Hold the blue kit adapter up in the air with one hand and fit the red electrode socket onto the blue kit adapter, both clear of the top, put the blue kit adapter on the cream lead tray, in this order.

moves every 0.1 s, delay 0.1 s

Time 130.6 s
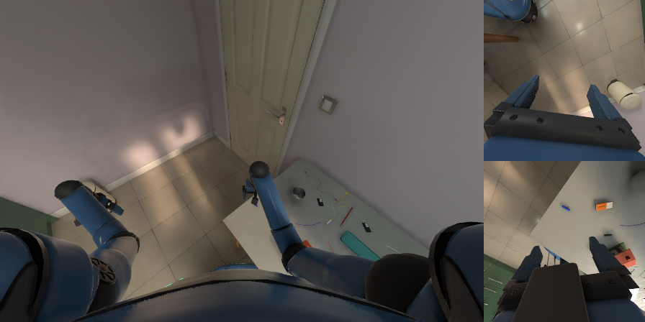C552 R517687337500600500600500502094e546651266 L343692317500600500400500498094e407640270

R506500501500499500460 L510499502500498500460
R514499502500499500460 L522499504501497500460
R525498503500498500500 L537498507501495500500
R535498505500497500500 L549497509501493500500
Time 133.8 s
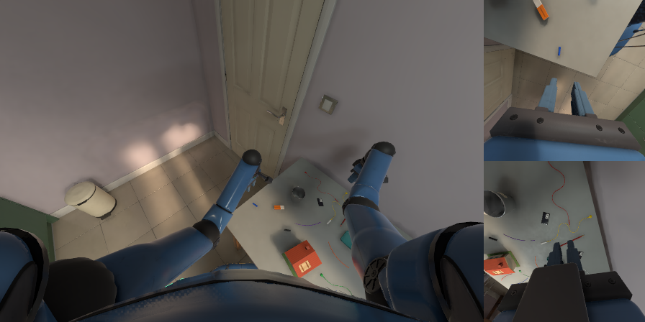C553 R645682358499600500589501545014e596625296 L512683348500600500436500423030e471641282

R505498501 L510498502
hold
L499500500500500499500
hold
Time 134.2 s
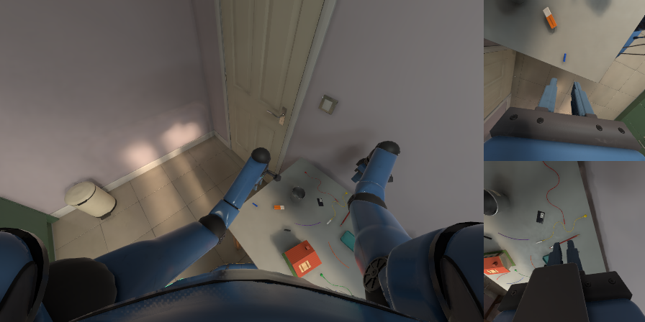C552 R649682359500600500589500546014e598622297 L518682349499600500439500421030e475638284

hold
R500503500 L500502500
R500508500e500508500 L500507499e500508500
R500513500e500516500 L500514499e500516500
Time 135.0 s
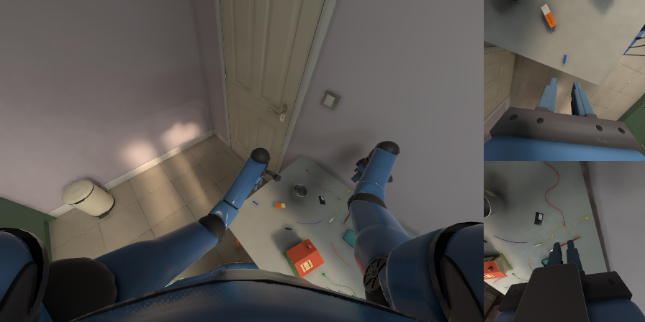C552 R649682359500600500589500546014e598622297 L519683349500600500439500421030e475638284

R500520499e500521500 L500521499e500521500
R500518499e500521500 L500519500e500521500
R500520499e500521500 L499519500e500521500
R500521500e500521500 L499520500e500521500
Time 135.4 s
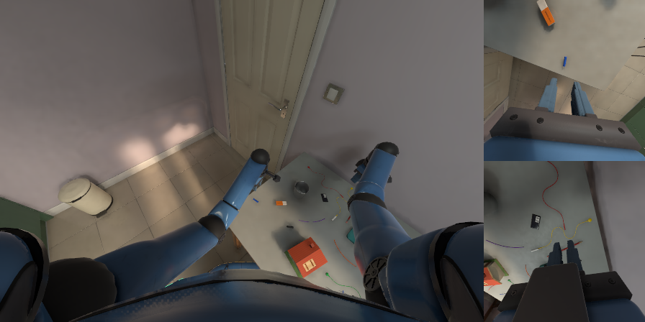C552 R649683359500600500589500546014e598622297 L518684349500600500439500421030e475639284

R500521500e500521500 L500521500e500521500
R500521500e500521500 L500521500e500521500
R500520500e500521500 L500520500e500521500
R500521500e500521500 L500521499e500521499
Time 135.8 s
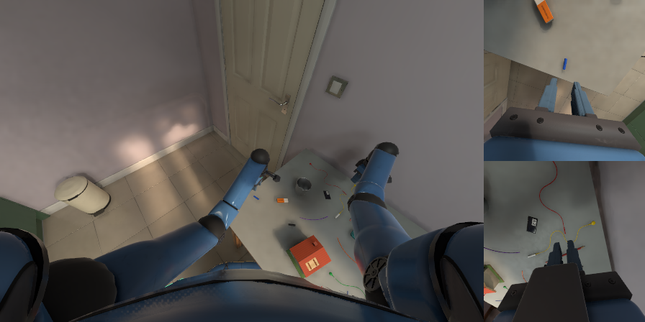C553 R649684359500600500589500546014e598622297 L518684349500600500439500421030e475639284

R499520500e500521500 L500520499e500521500
R499520500e500521500 L500520500e500521500
R500520500e500521500 L500521500e500521500
R500520500e500521499 L500520500e500521500
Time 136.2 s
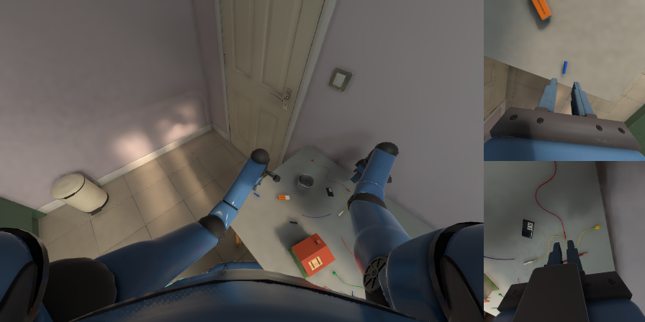C552 R649684359500600500589500546014e598622297 L518683349500600500439500421030e475639284

R500519500e500521499 L500519500e500521500
R500516499e500521499 L500516500e500520500
R500512499e500518499 L500512500e500517500
R500506500e500510500 L500506500e500510500
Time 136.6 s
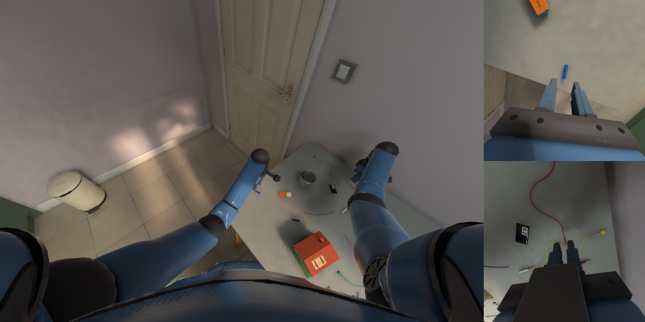C553 R649683359500600500589500546014e598622297 L518683349500600500439500421030e475638284

hold
hold
hold
hold
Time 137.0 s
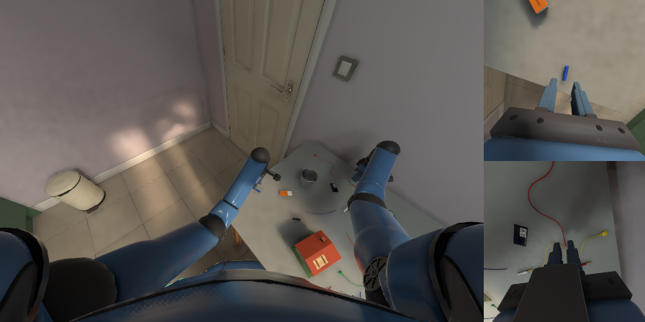C553 R649682359500600500589500546014e598622297 L518682349500600500439500421030e475638284

R500505499 L500505499
R499510499 L500510499500499500500
R499516499 L500516499
R499520499 L500519499
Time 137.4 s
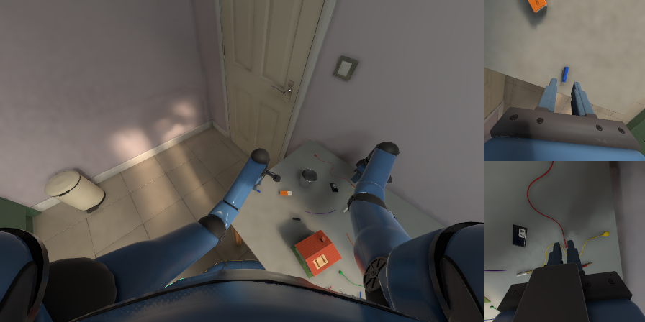C552 R649684359500600500589500546014e598622297 L518684349500600500439500421030e475639284

R499517499 L500517499
R500512500501500500500 L500512500
R500507500 L500507500
R500503500 L499504500
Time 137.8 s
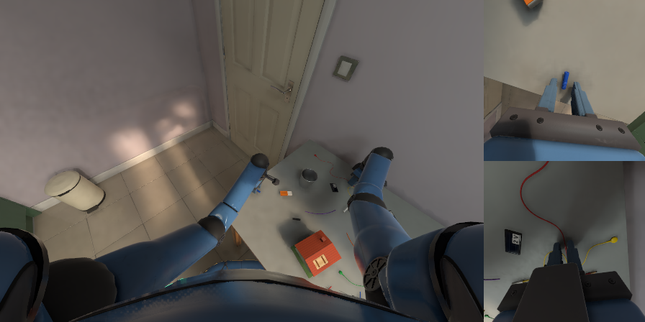C553 R648691359500600500589500546014e598622297 L519691349500600500439500421030e474639283

R500501500
hold
hold
R500502500 L501501499
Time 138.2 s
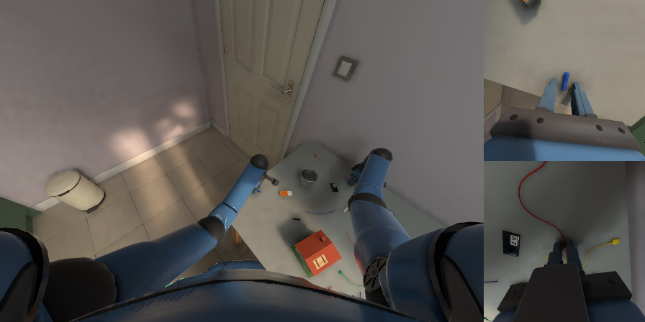C552 R648692359500600500589500546014e598622297 L518692349500600500439500421030e474639283

R500503501 L501502499
L500501500
hold
hold
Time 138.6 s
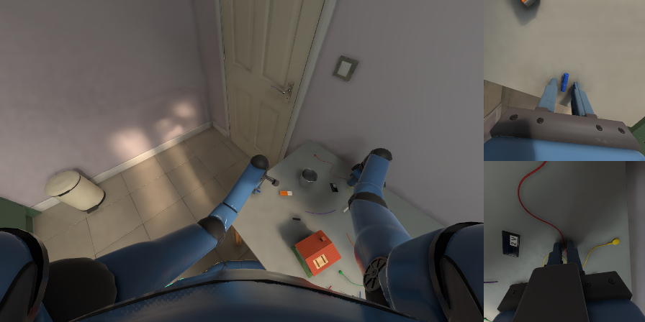C552 R649692359500600500589500546014e599622298 L519692349500600500439500421030e475639283

hold
R500502500500500500486 L500500500500500500470
hold
hold
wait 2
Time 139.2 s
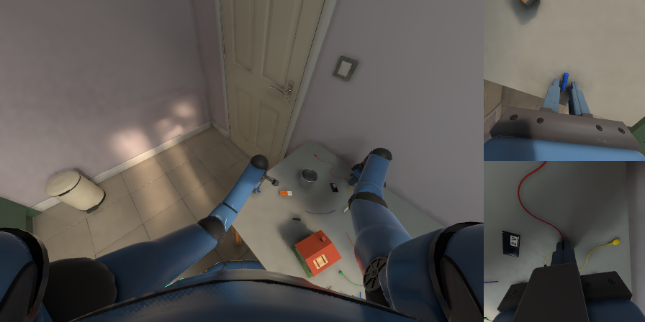C552 R649692359500600500589500546003e599621298 L519692349500600500439500421014e474639283

hold
R500498501 L501496501
R500490501 L501488501
R500485500 L500483500
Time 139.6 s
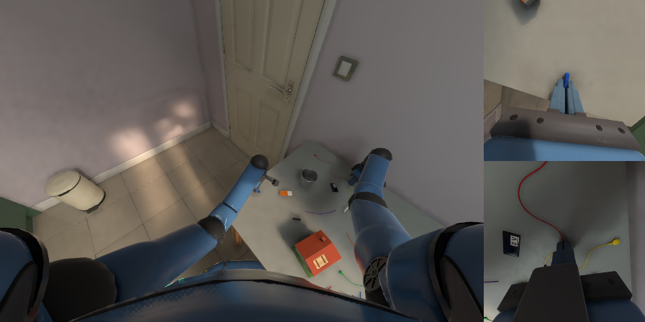C552 R649692359500600500589500546002e599622298 L519692349500600500439500421007e474639283

R500483499 L499483499
R500487499 L499488499
L500495500
R500499500
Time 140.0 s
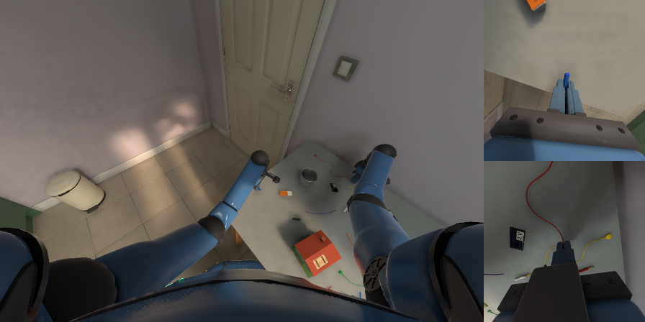C552 R649686359500600500589500546002e598623297 L518685349500600500439500421007e475639283

hold
hold
R500497500 L500497500
R500491500e500491500 L500491499e500492500
